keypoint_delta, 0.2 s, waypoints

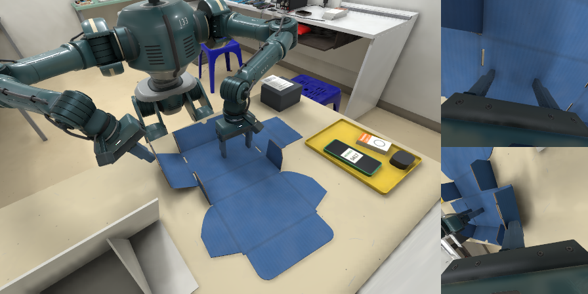R -215 414 421, 42 88 22, -78 47 -40, 0. L 17 503 531, 0 100 0, -89 0 -47, 80. Base. Camera 518, -4 68 73, 100 7 0

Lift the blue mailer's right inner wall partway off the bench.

R540483520475515488474510487 L500514500496500499504500502 B500500500
